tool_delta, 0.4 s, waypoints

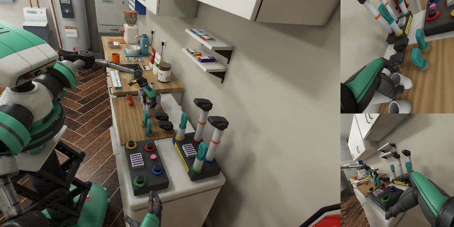R -30 679 342, -34 45 83, 72 -45 53, 96, tips 15 -12 123, 21 106 124, 4 106 125, -13 107 122, -28 104 102. L -60 748 1070, -1 100 0, -86 -1 51, 33, tips 15 -21 124, 24 -68 125, 6 -71 125, -9 -41 58, -21 -41 52. Base. Camera 857, 7 60 80, 99 -12 0

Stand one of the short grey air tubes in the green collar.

R501500500500499500500t500500500 L556456410500499499485t501479495i499509498m500511497r499498499l500500500 B499500500
